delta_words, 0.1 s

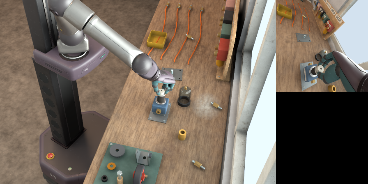R 105 1048 1049, 0 100 -2, 84 1 55, 18, tips 14 31 124, 24 63 125, 4 65 126, -10 43 56, -22 42 51. Base. Camera 1179, 1 71 70, 100 -1 0

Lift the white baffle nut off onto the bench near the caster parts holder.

R left 1 down 1 away 1 tipaway 1 ccw 37 close 15t505524491i498486495m500483492r501500500l500500500 B500500500
